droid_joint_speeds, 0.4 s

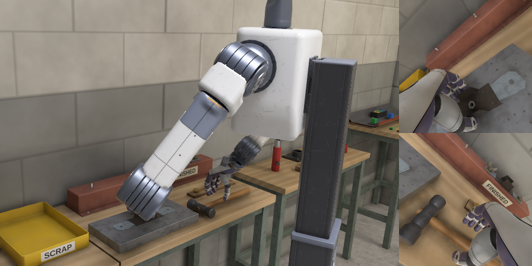R joints 8 58 -80 127 -20 -78 105, 272 -227 46, 0 0 -100, 96 -28 0, 58, tips 15 11 124, 21 83 126, 4 84 126, -13 80 122, -28 84 110. L joints 28 31 -75 108 3 -63 60, 417 37 57, 0 0 -100, -94 35 0, 50, tips 15 -14 125, 21 -78 125, 4 -79 126, -12 -75 122, -27 -77 109. Torso joints 858. Base. Camera -238 1145 669, 38 -89 -26, -91 -41 5

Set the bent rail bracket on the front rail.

[0.01, 0.10, 0.06, 0.27, 0.08, -0.15, -0.09, 0.38, 0.000, 0.000, 0.000, 0.000, 0.003, 0.000, 0.000, 0.000, 0.000, 0.000, 0.004, 0.000, 0.000, 0.000, 0.000, 0.00, 0.00, 0.00, 0.00, 0.00, 0.00, 0.00, 0.68, 0.009, -0.092, -0.034, -0.002, 0.053, -0.014, 0.000, 0.032, -0.008, 0.000, 0.005, 0.000, 0.000, 0.004, 0.000, 0.000, 0.000, 0.000, 0.000]
